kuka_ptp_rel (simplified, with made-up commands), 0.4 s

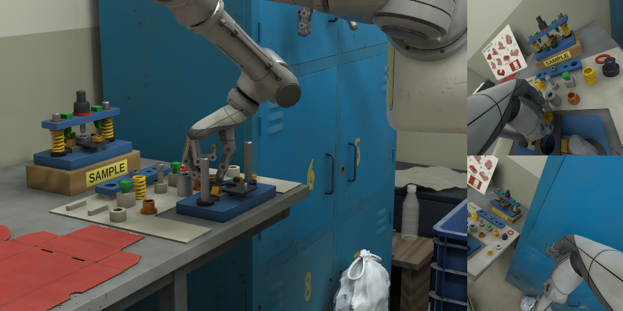R joints -30 74 70 131 -89 103 -141, 287 -456 312, -10 12 -99, 94 -31 -14, 104, tips 9 -10 133, 25 112 135, 7 113 135, -11 113 131. L joints 102 11 -113 119 55 -81 152, 472 -112 52, 0 1 -100, -98 -20 0, 16, tips 16 -35 134, 26 -68 135, 6 -66 134, -11 -44 67. Torso joints 706. Camera 89 1317 466, 22 -94 -25, -97 -23 -1

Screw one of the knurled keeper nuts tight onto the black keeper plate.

R: PTP_REL {A1 -0.09, A2 -0.37, A3 -0.13, A4 -0.05, A5 -0.24, A6 -0.12, A7 -0.38}
L: PTP_REL {A1 -2.00, A2 9.74, A3 -7.14, A4 2.77, A5 -27.24, A6 22.31, A7 -27.18}
L: GRIP(0.9)
L: SET_thumb({thumb_x 0.2, thumb_y -1.8, thumb_z -1.0})
L: SET_index({index_x 0.0, index_y 1.2, index_z -0.1})
L: SET_middle({middle_x 0.2, middle_y 1.2, middle_z 0.0})
L: SET_ring({ring_x 0.0, ring_y -1.0, ring_z -3.8})
SET_torso({t1 1.3})
